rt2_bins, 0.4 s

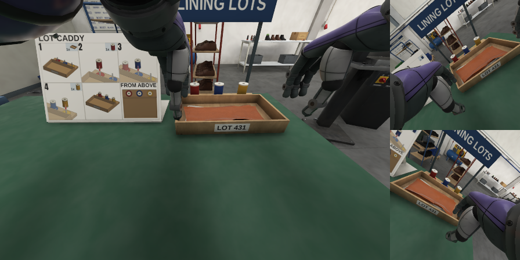R 490 -177 163, 10 1 -99, 99 5 10, 50, tips 15 14 124, 21 80 126, 4 80 126, -12 80 122. L 466 55 163, 10 0 -99, -99 -6 -10, 60, tips 15 -9 124, 21 -84 125, 4 -84 125, -13 -85 122. Base. Camera 235 7 269, 80 6 -60, 8 -100 0

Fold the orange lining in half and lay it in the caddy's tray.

1 128 128 128 128 128 128 121 128 128 128 128 128 128 128 128 128 128 128 128 128 128 128 128 128 128 96 128 128 128 128 128 128 128 128 128 128 128 128 128 128 128
